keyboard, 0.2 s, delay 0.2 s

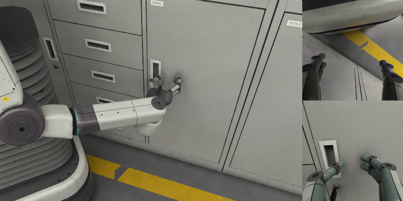R 62 670 802, 33 2 95, 95 0 -33, 38, tips 0 -28 145, 12 27 147, -12 27 147. L -687 964 976, 0 100 0, -97 0 -23, 126, tips 0 75 146, 12 -74 147, -12 -74 147. Camera 1223, 0 70 71, 100 0 0

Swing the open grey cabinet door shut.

R> d1 w1
